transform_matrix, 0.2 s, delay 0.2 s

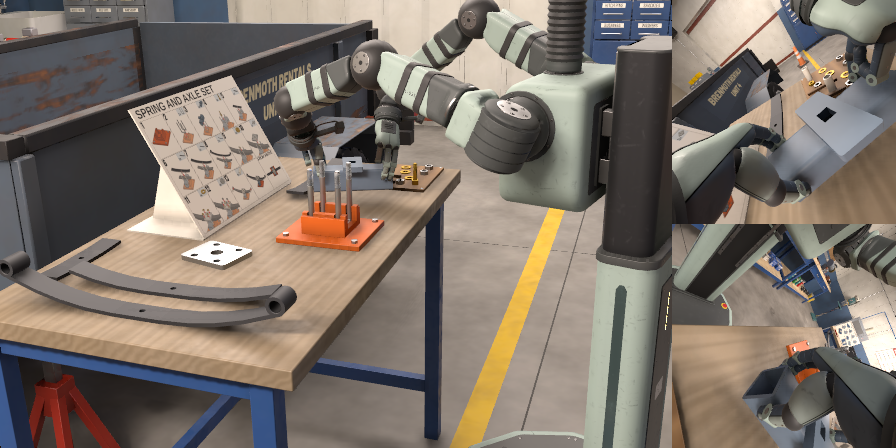R 497 -98 867, 14 15 -98, -60 80 4, 45, tips 13 11 105, 20 69 105, 6 69 105, -9 36 47. L 615 -10 868, -14 -16 -98, -60 80 -5, 45, tips 13 -11 105, 20 -68 106, 5 -68 105, -8 -36 47. Base. Camera -464 1417 1388, 56 -76 -34, -81 -58 -3
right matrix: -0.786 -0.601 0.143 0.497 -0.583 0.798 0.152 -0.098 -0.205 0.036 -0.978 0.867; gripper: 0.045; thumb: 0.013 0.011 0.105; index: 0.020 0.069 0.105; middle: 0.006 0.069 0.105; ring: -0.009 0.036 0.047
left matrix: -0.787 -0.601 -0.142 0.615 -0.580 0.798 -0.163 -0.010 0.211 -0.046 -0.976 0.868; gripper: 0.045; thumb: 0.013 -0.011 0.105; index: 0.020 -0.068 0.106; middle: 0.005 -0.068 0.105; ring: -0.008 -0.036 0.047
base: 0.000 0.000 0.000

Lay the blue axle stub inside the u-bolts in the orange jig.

right matrix: -0.786 -0.602 0.142 0.495 -0.583 0.798 0.154 -0.097 -0.206 0.038 -0.978 0.869; gripper: 0.030; thumb: 0.016 0.047 0.093; index: 0.019 0.050 0.102; middle: 0.004 0.049 0.100; ring: -0.009 0.035 0.047
left matrix: -0.787 -0.601 -0.140 0.614 -0.580 0.798 -0.165 -0.010 0.211 -0.049 -0.976 0.871; gripper: 0.030; thumb: 0.016 -0.047 0.094; index: 0.019 -0.049 0.102; middle: 0.005 -0.049 0.099
